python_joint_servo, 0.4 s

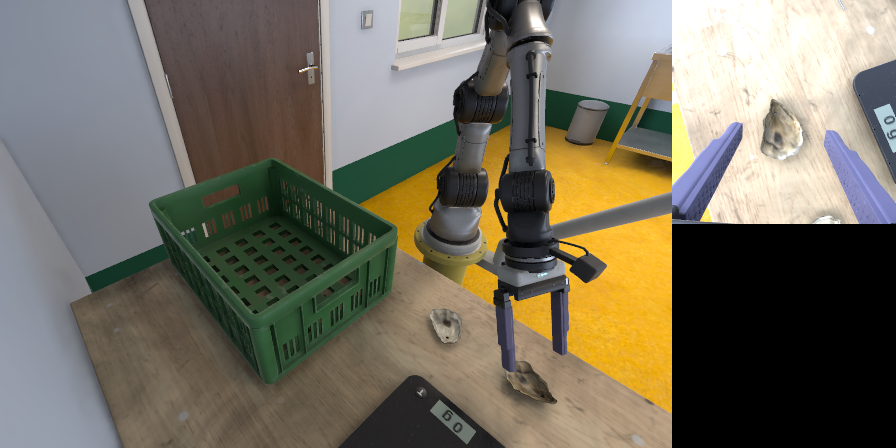R joints -43 -3 18 125 34 17 127, 247 286 78, 19 41 -89, 91 -42 0, 80. Camera 662 317 536, -54 -60 -59, -74 67 -1
arm.servo_j([-0.751, -0.052, 0.319, 2.181, 0.602, 0.304, 2.215])
arm.gripper.move(0.080)

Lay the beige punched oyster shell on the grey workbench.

arm.servo_j([-0.741, -0.086, 0.177, 2.180, 0.397, 0.464, 2.427])
